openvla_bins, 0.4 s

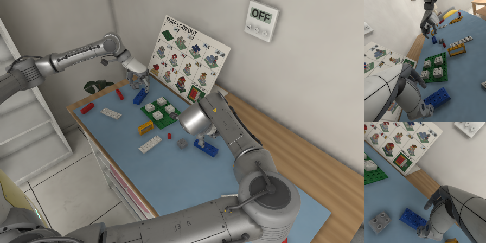R 93 67 920, 0 69 72, 64 -56 53, 27, tips 14 20 134, 16 81 135, 7 47 80, -11 44 71. L -194 -150 1125, 0 69 73, -94 -24 23, 28, tips 14 -20 134, 16 -82 135, 7 -47 80, -11 -44 71. Base. Camera 1585, 0 -69 -73

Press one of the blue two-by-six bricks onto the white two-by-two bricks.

128 128 128 128 128 128 68 128 128 128 128 128 128 128 128 128 128 128 128 128 145 146 128 128 128 53 129 124 128 128 132 128 128 128 128 128 128 128 128 128 128
